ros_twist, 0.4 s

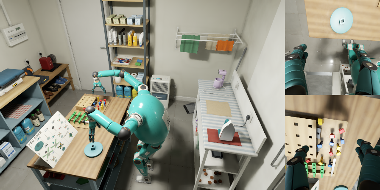R 605 -282 1012, -1 -1 -100, -98 -18 1, 125, tips 0 -72 146, 12 70 147, -12 70 147. L 320 421 1130, 0 0 -100, 0 -100 0, 126, tips 0 75 145, 12 -74 147, -12 -74 147. Base. Camera -258 1311 2201, 17 -80 -58, -98 -20 -2

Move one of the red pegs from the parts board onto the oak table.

right_twist: {linear: {x: 0.000, y: 0.001, z: -0.029}, angular: {x: 0.01, y: 0.00, z: 1.20}}
right_gripper: {position: 0.093}
right_thumb: {thumb_x: 0.000, thumb_y: 0.022, thumb_z: 0.001}
right_index: {index_x: 0.000, index_y: -0.034, index_z: 0.001}
right_middle: {middle_x: 0.000, middle_y: -0.034, middle_z: 0.001}
left_twist: {linear: {x: 0.000, y: 0.000, z: 0.000}, angular: {x: 0.00, y: 0.00, z: 0.00}}
left_gripper: {position: 0.126}
left_thumb: {thumb_x: 0.000, thumb_y: 0.000, thumb_z: 0.000}
left_index: {index_x: 0.000, index_y: 0.000, index_z: 0.000}
left_middle: {middle_x: 0.000, middle_y: 0.000, middle_z: 0.000}
cmd_vel: {linear: {x: 0.000, y: 0.000}, angular: {z: 0.000}}
